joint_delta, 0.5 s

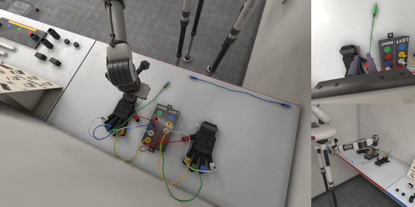R joints 56 108 -100 96 108 -83 28, 751 -83 978, -7 -3 -100, -15 99 -2, 21. Torso joints 676. Base. Camera 873 119 1534, -21 -21 -95, -50 86 -7

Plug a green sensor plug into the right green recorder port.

R458493470494632377614500 T499
